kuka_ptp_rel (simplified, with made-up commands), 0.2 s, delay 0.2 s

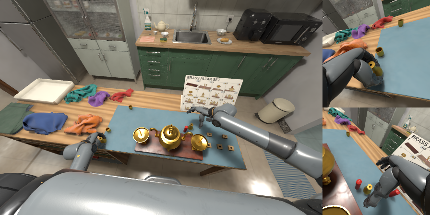R joints 25 64 -54 109 59 -34 24, 522 -171 149, -13 23 -96, 87 49 0, 96, tips 17 -17 119, 30 111 121, 6 111 122, -18 111 119. L joints -33 18 9 105 28 -37 17, 346 442 30, 12 -23 -97, -88 -47 1, 30, tips 17 -22 124, 25 -69 125, 6 -70 125, -13 -40 62. Torso joints 806. Base. Camera 124 8 772, 60 7 -80, 11 -99 0

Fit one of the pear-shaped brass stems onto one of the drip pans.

R: PTP_REL {A1 -0.04, A2 0.05, A3 0.02, A4 0.05, A5 -0.01, A6 0.03, A7 0.01}
L: PTP_REL {A1 -0.40, A2 -0.03, A3 0.22, A4 0.81, A5 0.12, A6 -0.44, A7 0.33}
L: GRIP(15.8)
L: SET_ring({ring_x 0.0, ring_y 0.1, ring_z -1.9})
